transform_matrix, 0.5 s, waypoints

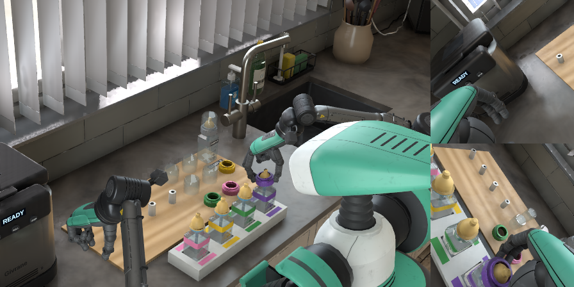R 426 -237 128, -12 -7 -99, 89 43 -14, 41, tips 15 18 124, 24 74 125, 6 74 125, -10 43 55, -22 42 50. L 428 336 223, -1 0 -100, -100 -1 1, 34, tips 15 -22 124, 23 -71 125, 6 -71 125, -10 -40 66, -22 -39 59. Base. Camera -411 1057 1131, 53 -68 -51, -76 -64 7
right matrix: -0.437 0.891 -0.123 0.426 0.899 0.432 -0.068 -0.237 -0.007 -0.141 -0.990 0.128; gripper: 0.041; thumb: 0.015 0.018 0.124; index: 0.024 0.074 0.125; middle: 0.006 0.074 0.125; ring: -0.010 0.043 0.055; little: -0.022 0.042 0.050
left matrix: 0.013 -1.000 -0.008 0.428 -1.000 -0.013 -0.001 0.336 0.001 0.008 -1.000 0.223; gripper: 0.034; thumb: 0.015 -0.022 0.124; index: 0.023 -0.071 0.125; middle: 0.006 -0.071 0.125; ring: -0.010 -0.040 0.066; little: -0.022 -0.039 0.059
base: 0.000 0.000 0.000

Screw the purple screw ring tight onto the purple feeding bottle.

right matrix: -0.373 0.928 0.010 0.420 0.928 0.373 -0.006 -0.240 -0.009 0.007 -1.000 0.122; gripper: 0.026; thumb: 0.017 0.044 0.117; index: 0.022 0.060 0.122; middle: 0.006 0.060 0.121; ring: -0.010 0.044 0.055
left little: -0.021 -0.039 0.059
